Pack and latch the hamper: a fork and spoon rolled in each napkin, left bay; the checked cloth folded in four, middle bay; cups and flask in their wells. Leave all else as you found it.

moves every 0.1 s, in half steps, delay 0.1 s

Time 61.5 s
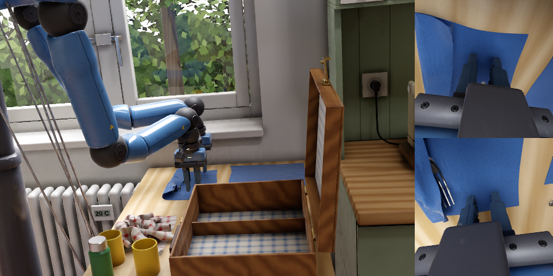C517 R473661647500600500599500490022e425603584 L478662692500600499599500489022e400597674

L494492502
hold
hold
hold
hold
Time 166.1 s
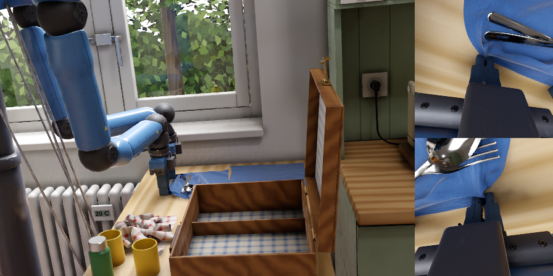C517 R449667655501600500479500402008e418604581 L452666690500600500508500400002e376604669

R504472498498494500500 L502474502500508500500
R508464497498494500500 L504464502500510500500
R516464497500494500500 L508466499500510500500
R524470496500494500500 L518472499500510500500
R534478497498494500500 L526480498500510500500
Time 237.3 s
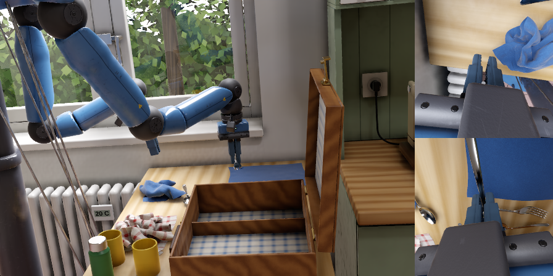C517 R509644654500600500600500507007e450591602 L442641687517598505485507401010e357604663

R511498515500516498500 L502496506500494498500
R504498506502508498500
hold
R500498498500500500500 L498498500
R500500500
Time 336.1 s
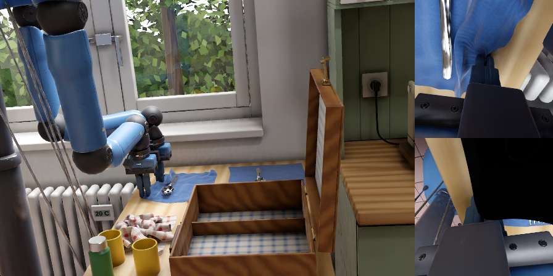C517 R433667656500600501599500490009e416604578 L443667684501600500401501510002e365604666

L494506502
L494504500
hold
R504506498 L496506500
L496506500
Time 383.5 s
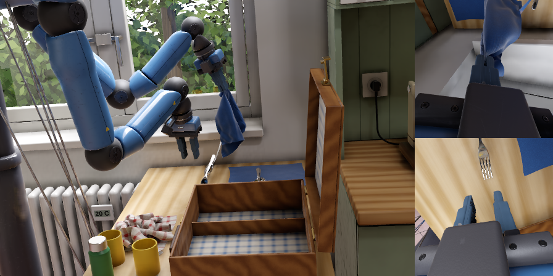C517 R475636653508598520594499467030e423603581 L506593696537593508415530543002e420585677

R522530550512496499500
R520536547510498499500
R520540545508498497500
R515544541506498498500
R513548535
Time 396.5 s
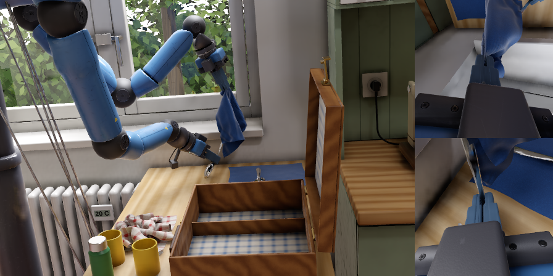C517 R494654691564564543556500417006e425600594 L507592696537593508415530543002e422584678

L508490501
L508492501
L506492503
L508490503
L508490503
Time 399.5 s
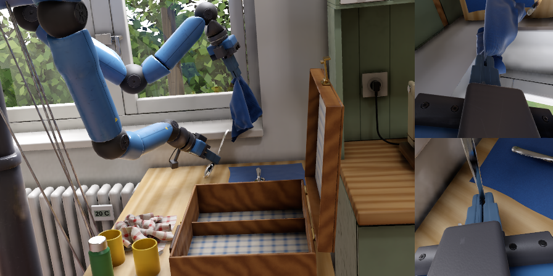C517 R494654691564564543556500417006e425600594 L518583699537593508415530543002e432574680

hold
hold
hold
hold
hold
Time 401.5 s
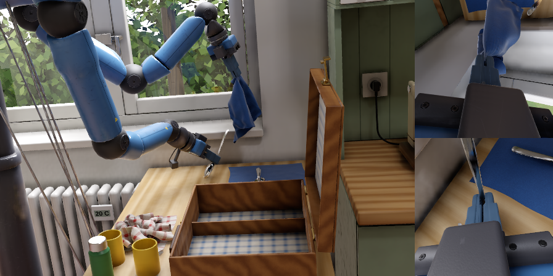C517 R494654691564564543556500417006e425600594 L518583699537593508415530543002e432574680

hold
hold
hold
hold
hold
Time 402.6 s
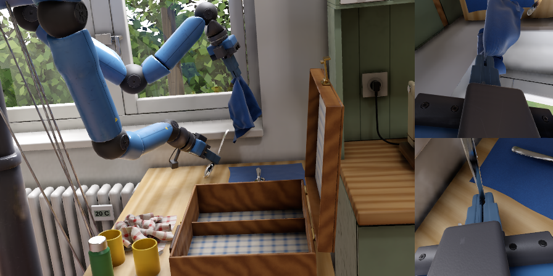C517 R494654691564564543556500417006e425600594 L518583699537593508415530543002e432574680

hold
hold
R495490482496502504500
R489484463495504510500
R487486443492508519500
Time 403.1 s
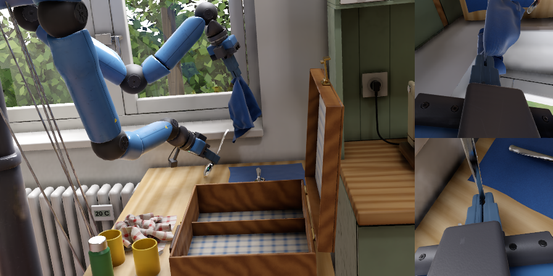C517 R493652689562567541555500417006e424601593 L518583699537593508415530543002e432574680

R490490427488514525500
R494496422488514529500
R500502426488514529500 L498498498
R506504429488516529500
R508504431488518529500 L498498500
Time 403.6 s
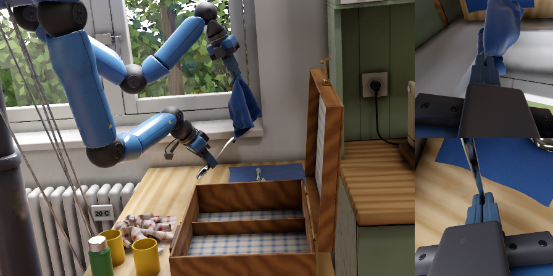C517 R491651669548583527544504411006e422603585 L517583699537593508415530543002e432574680

R510502431490518529500 L496500500
R512502431490518529500 L496500498
R516502430488518529500 L494500497
R522502430488520527500 L492500495
R528506429488520525500 L483502487498498496500
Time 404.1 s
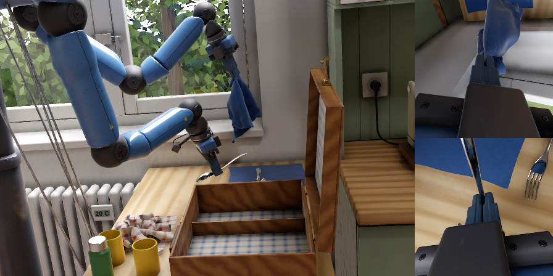C517 R495652650526596513527505404006e426603583 L516583699537593508415530543002e431575680

R535508433488522523500 L474504478497498490500
R541512434488524521500 L463508467497496486500
R545514436490526519500 L454512460495494486500
R545516438489526517500 L448514452495492486500
R543518442489524515500 L441514447495492486500
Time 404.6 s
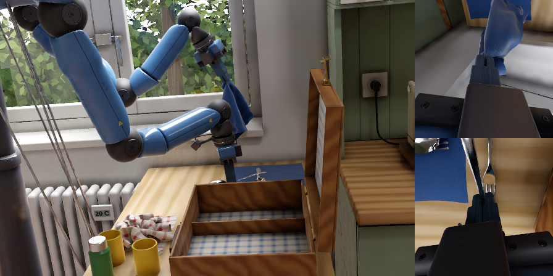C517 R505655632507600499505499400006e435600586 L507585691546588507417540538002e422584676

R534522455491518511500 L439516447493492489500
R523524466492514505500 L437518445491492493500
R514528477494510500500 L437518445492494497500
R509532485 L439516447490496499500
R505526494500502498500 L452512458490496501500
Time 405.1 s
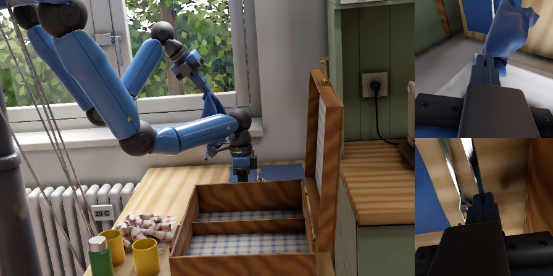C517 R513663622499600492491492401006e444598587 L490590676553585505418549530002e404596669

R502516496 L470510472494498500500
R500508498 L487506485
L496502496498500500500
hold
hold
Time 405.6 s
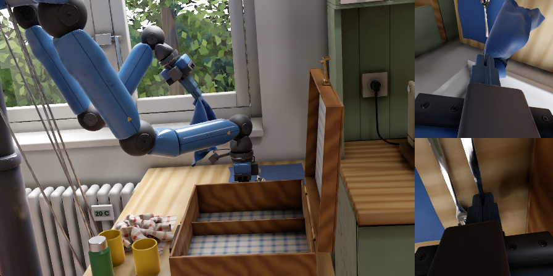C517 R513666621500600492490492401006e444597587 L484591671553585502418550526002e398599667

hold
L500498500
hold
hold
hold
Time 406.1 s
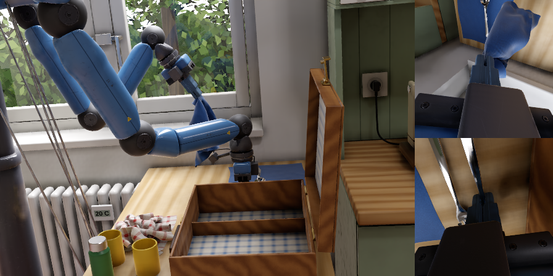C517 R513666621500600492490492401006e444597587 L484591671553585502418550526002e398598667

hold
hold
hold
hold
hold
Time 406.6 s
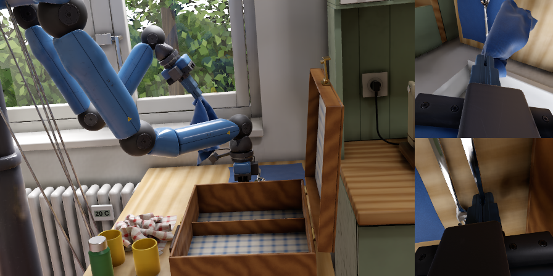C517 R513666621500600492490492401006e444597587 L484591671553585502418550526002e398598667

hold
hold
hold
hold
hold
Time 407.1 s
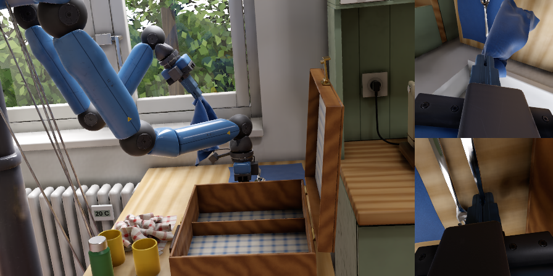C517 R513666621500600492490492401006e444597587 L484591671553585502418550526002e398598667

hold
hold
hold
hold
hold
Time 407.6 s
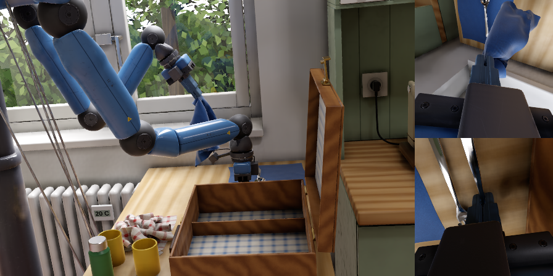C517 R513666621500600492490492401006e444597587 L484591671553585502418550526002e398598667

hold
hold
hold
hold
hold
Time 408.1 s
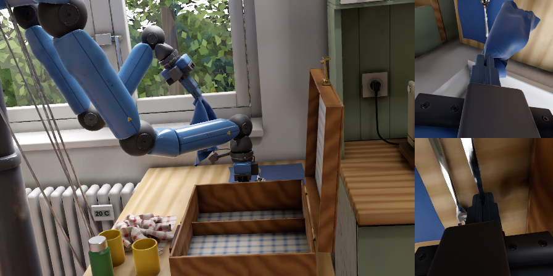C517 R513666621500600492490492401006e444597587 L484591671553585502418550526002e398598667

hold
hold
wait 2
R500500500500500500518
hold
hold
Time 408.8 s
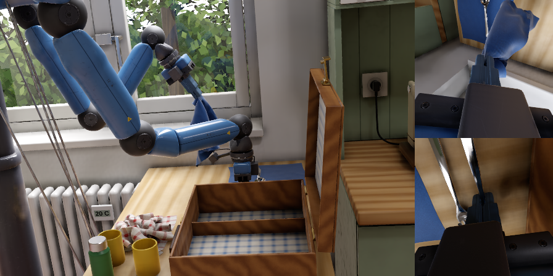C517 R513666621500600492490492401006e444597587 L484591671553585502418550526002e398598667

hold
hold
hold
hold
hold
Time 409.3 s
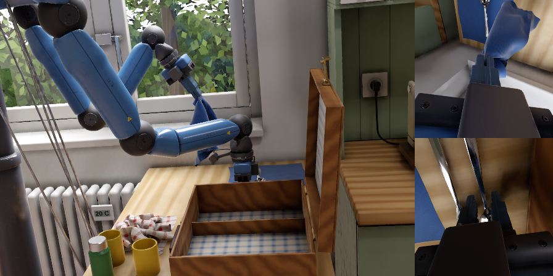C517 R513666621500600492490492401024e444597587 L484591671553585502418550526002e398598667

hold
R498496500 L503502492
R498494502 L506506477498500502500
R500490502 L511512461496502504500
R500486502500498502500 L514518449495504506500
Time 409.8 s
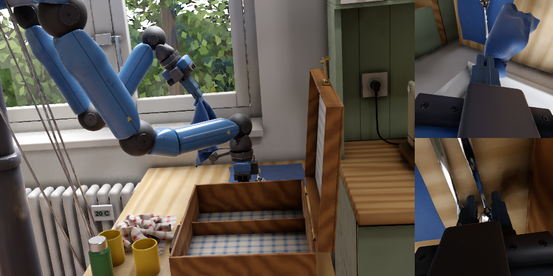C517 R513665621500600492490492401024e444597587 L485592668552585501417550526002e398598666

R498482504500496502500 L513526443495504508500
R498476504502494500500 L509534443495502508500
R494468502502492500500 L499544462497502512500
R488460503504488502500 L487554487499502514500
R482458503506482501500 L476558506499500516500
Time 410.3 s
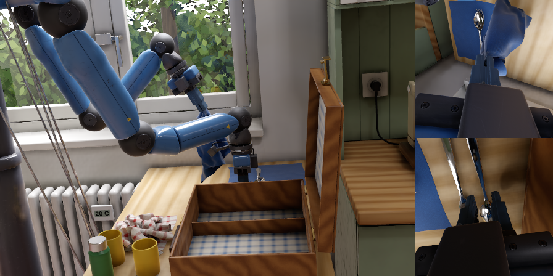C517 R513659622499600493494493400024e444598587 L488600655544590497414543527002e399598663

R480462500506480501500 L467556519501498516500
R478464500506480500500 L462552523503500514500
R476466500506478500500 L460550525503500514500
R474470500504478502500 L460550525503500514500
R472474498502478502500 L462550525503500516500
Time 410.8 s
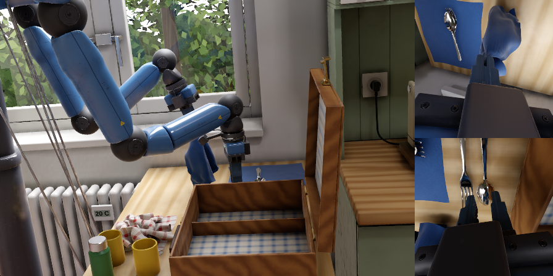C517 R507649623500600499513499401024e438600584 L479616660531595498409530527002e392600664

R470476499500476500500 L462550525501500518500
R468478497500476500500 L462552525502500520500
R465480495500476500500 L462552525502500520500
R463482493500476500500 L464552527502500522500
R459484493500476502500 L464552527500500522500
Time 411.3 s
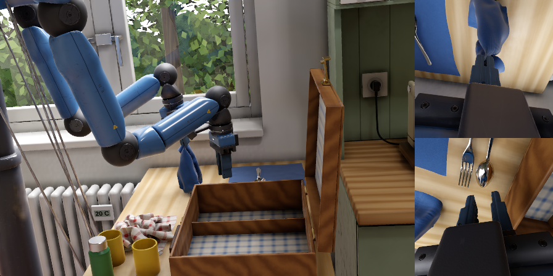C517 R499642622500600500535500406024e432602581 L469630667515599500405514528002e386602666

R457486494500474502500 L462550527500500518500
R457488496500472500500 L464546525501500512500
R453490496500470500500 L466544527500500506500
R453492496500470500500 L466542525
R457494496500470500500 L470538523
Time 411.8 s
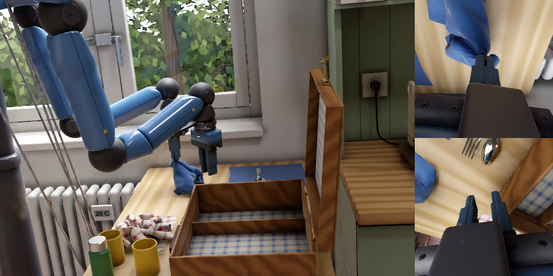C517 R487639620500600500558500418024e424604577 L459644674500600500404500528002e381603667

R457496496500470502500 L472534520
R459498495500470502500 L472530522
R466500499500474500500 L477524518
R476500500500482500500 L485516511
R486500499500490500500 L492508505
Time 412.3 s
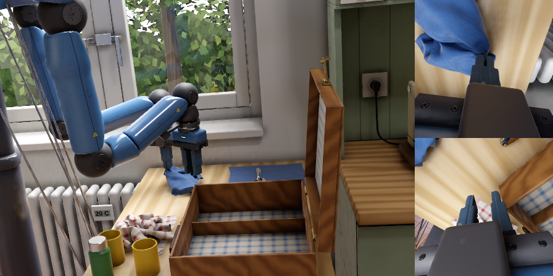C517 R476638619500600500578500437024e417604572 L451653680500600500404500528002e373604667

L498502502
hold
hold
hold
hold
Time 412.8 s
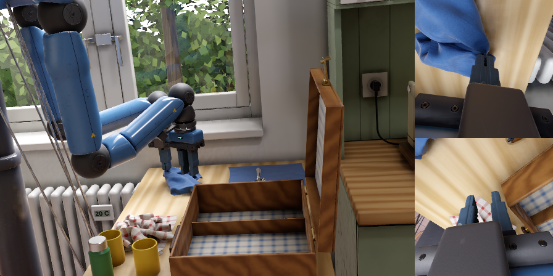C517 R474638619500600500581500441024e416604571 L450654681500600500404500528002e372604667

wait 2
L500504496500500502500
L499510492
L501518488
L501524486
L499524484
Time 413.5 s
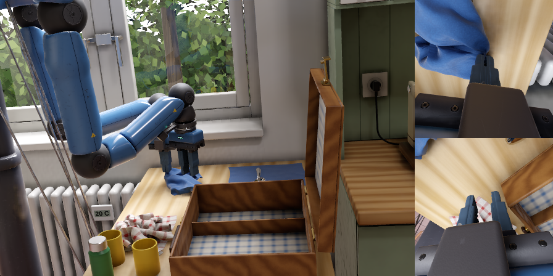C517 R474638619500600500581500441024e416604571 L450656679500600500404500528002e372604667

L499524484
L501524484500498500500
L503522484
L501516488
L499512492
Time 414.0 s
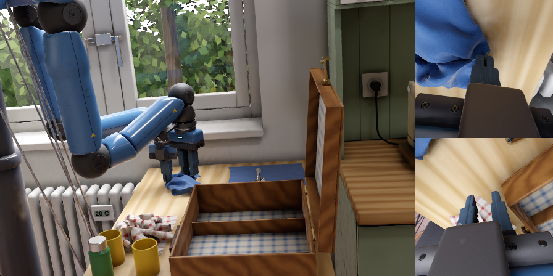C517 R474638619500600500581500441024e416604571 L451663675499600500404499527002e371604666

hold
hold
L500502500
hold
L500502500500500500534
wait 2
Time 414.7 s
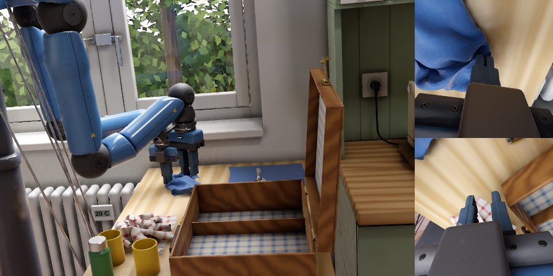C517 R474638619500600500581500441024e416604571 L451664674500600500404500527002e371604666

hold
hold
hold
hold
hold
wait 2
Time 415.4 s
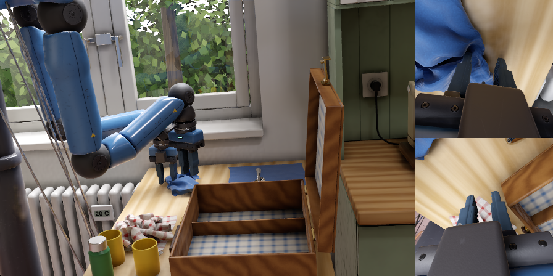C517 R474638619500600500581500441024e416604571 L451665674500600500404500527036e371604666

L500496500
L500486500
L500476502500496500500
L502466506500488500500
L505460512500478500500
L505466514500472500500
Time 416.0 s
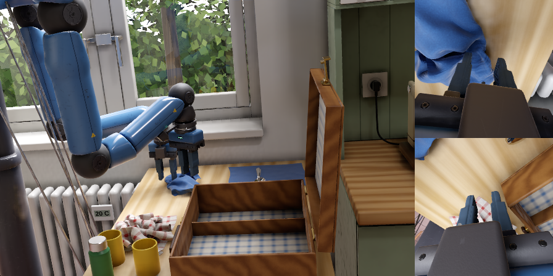C517 R474638619500600500581500441024e416604571 L451660674500600500403500523036e372604666

L503478516500470500500
L503486518500468500500
L503490516500468500500
L503492516500470500500
L503496516500470500500
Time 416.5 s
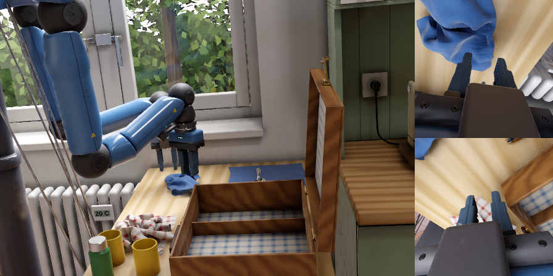C517 R474638619500600500581500441024e416604571 L452654679500600500400500494036e374604667

L503498512500476500500
L501500508500486500500
L500500504500494500500
hold
hold
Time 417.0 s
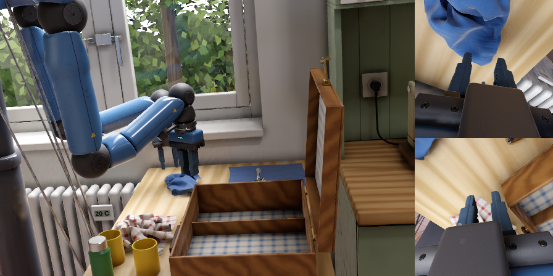C517 R474638619500600500581500441024e416604571 L453653682500600500403500476036e375604667

L500498506502492500500
L503500514502484500500
L508502519502476500500
L510504525504470500500
L510504527504468500500
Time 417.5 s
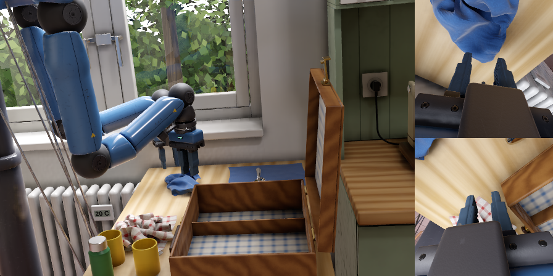C517 R474638619500600500581500441024e416604571 L454653684500600501406500465036e376604668

L508506525504466500500
L508508521504466498500
L510510519504466498500
L510510521502466498500
L510512519502468498500
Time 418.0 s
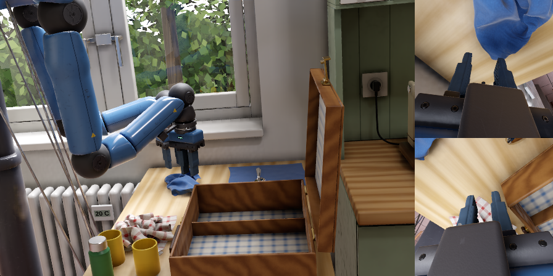C517 R474638619500600500581500441024e416604571 L456656691500600504422503438036e379603669

L509516517502468498500
L509520515500466498500
L509524513500466498500
L507530509500470498500
L502528498500478500500
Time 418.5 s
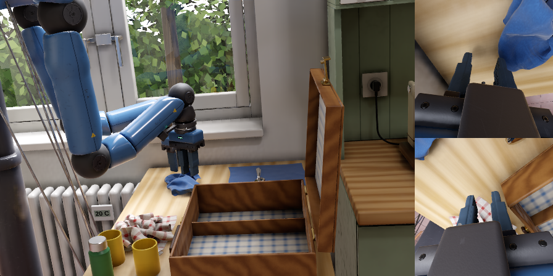C517 R474638619500600500581500441024e416604571 L459661695500600505446504416036e382603670

L495520484498486500500
L488510471496494498500
L483504465494498499500
L487500469494500500500
L492500479
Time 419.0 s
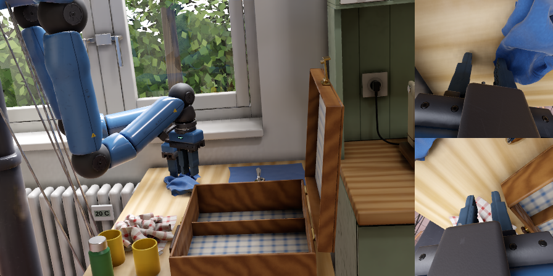C517 R474638619500600500581500441024e416604571 L457666691500600502457502410036e380603669

L495500490498500500500
hold
hold
hold
L500496498
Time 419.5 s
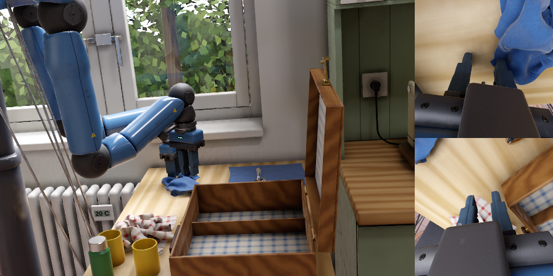C517 R474638619500600500581500441024e416604571 L456666688500600500456500410036e378603669

L498492494498502500500
L495492490
L493496487
L491500485
L491504485
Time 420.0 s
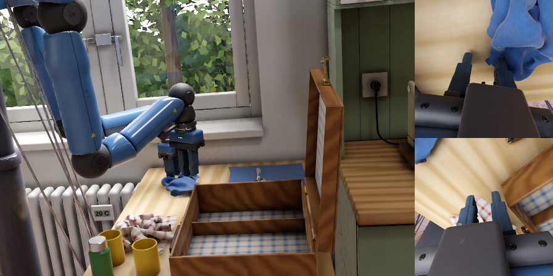C517 R474638619500600500581500441024e416604571 L455664685500600500456500410036e377604668

L495506490
L498506496
L500504498
L500502498
hold
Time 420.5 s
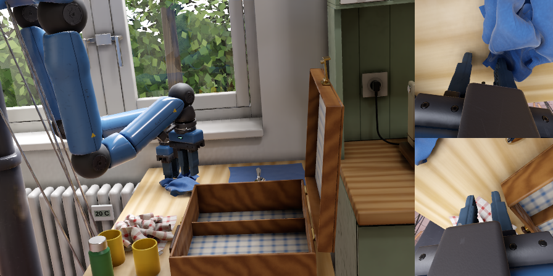C517 R474638619500600500581500441024e416604571 L454666683500600500456500410036e375604668

hold
hold
L500500500
L500502500
L500504500
hold
hold
L500502500
L500504500
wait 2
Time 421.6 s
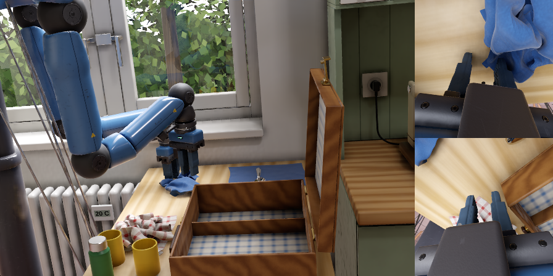C517 R474638619500600500581500441024e416604571 L454666683500600499456499410036e376604668

hold
L500504500500500500497
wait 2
L500504500502500500496
L500504502502500500497
hold
L500504502500500500497
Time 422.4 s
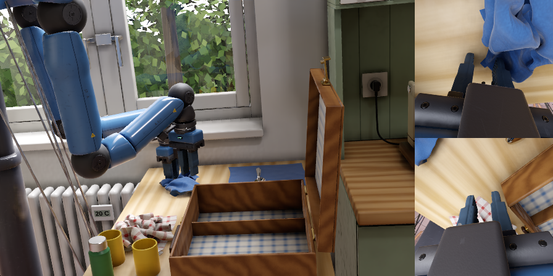C517 R474638619500600500581500441024e416604571 L454666683500600500455500410030e376604668

hold
L498504502500500500497
hold
L500504502502498502497
hold
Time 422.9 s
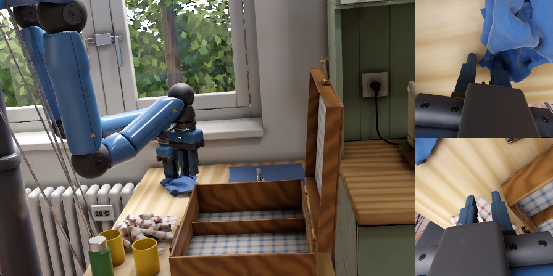C517 R474638619500600500581500441024e416604571 L454666683500600499455499411025e376604668

L500504500500500500497
hold
L498504502502500500497
hold
L500504500500500500497
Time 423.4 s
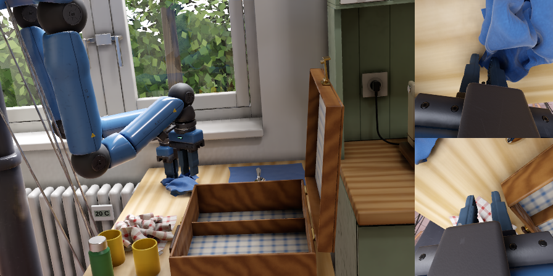C517 R474638619500600500581500441024e416604571 L454666683500600499456499410017e376604668

hold
L500506502500500500497
hold
L500506500502500500497
hold
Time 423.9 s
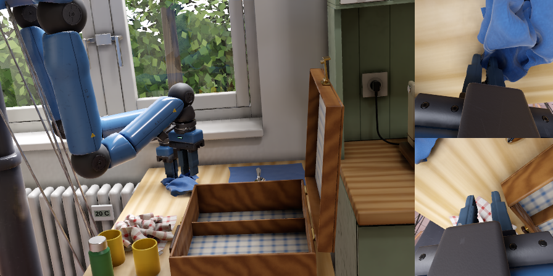C517 R474638619500600500581500441024e416604571 L454666683500600499456499410012e376604668

L498504502500500500497
hold
L500506502
hold
L498506500
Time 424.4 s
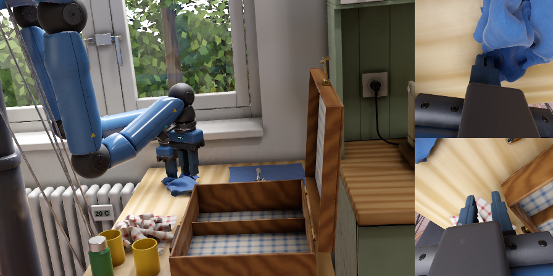C517 R474638619500600500581500441024e416604571 L454666683500600499455499410002e376604668

hold
hold
L498506498
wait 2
L498506498500500502500
hold
L496506496
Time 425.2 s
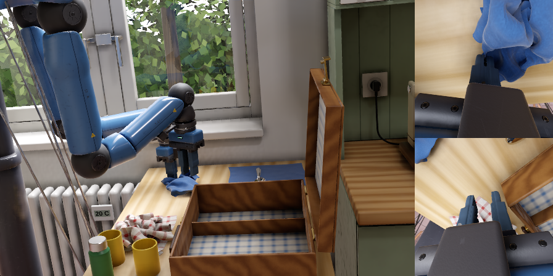C517 R474638619500600500581500441024e416604571 L454666683500600500456500410002e375604668

hold
hold
L498506496
hold
L496506496
hold
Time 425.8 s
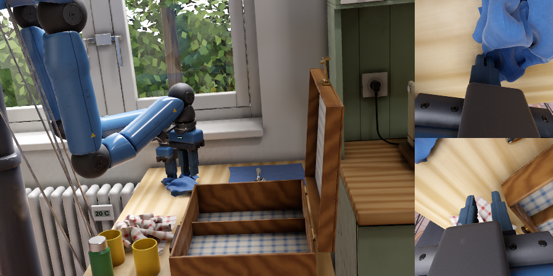C517 R474638619500600500581500441024e416604571 L453666683500600500456500410002e375604668

hold
hold
L496506496
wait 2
L498506496
hold
L496506496
